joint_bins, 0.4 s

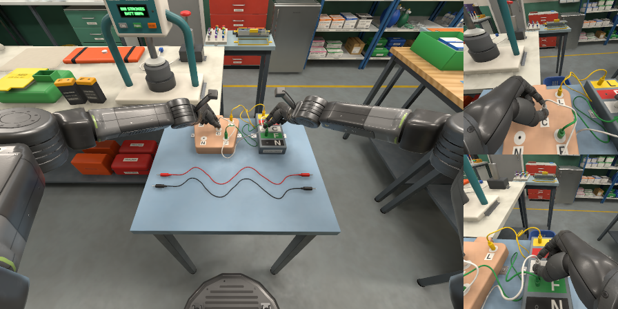R joints 87 37 -107 79 -126 29 -84, 646 -135 72, 16 54 -83, 96 -27 0, 2, tips 15 33 124, 16 57 126, 7 43 74, -10 40 66, -21 39 60. L joints 85 28 -104 79 44 -36 106, 642 54 73, 17 -52 -84, -97 -26 -4, 2, tips 15 -34 124, 16 -58 126, 7 -44 74, -10 -40 66, -21 -39 60. Torso joints 349. Base. Head 0 49. Camera 76 -1 557, 65 0 -76, 0 -100 0

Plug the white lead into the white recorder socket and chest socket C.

122 128 128 125 124 124 129 0 132 153 115 133 107 114 128 128 124 128 128 124 129 128 124 122 128 129 126 122 131 130 0 132 102 114 133 152 113 128 128 124 128 128 125 129 128 125 128 128 128 128 128 128
